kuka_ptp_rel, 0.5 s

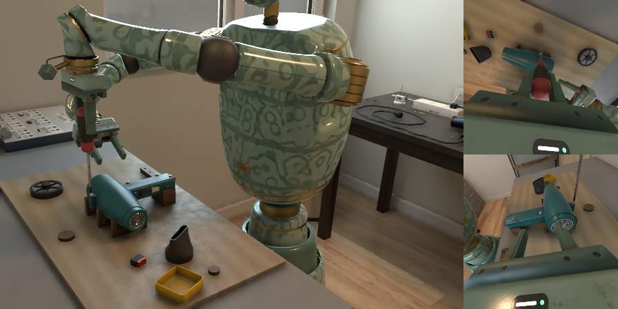R joints 78 62 -88 100 -49 56 -104, 473 -158 120, 0 91 -42, 100 1 1, 56. L joints 111 -9 -89 45 139 -120 102, 569 -52 249, 0 0 -100, 10 -99 0, 29. Torso joints 278. Base. Camera 926 902 586, -58 -72 -37, -79 61 4

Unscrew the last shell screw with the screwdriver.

L: PTP_REL {A1 -5.39, A2 -0.05, A3 12.52, A4 1.54, A5 -7.85, A6 -8.94, A7 -53.94}
L: GRIP(1.2)
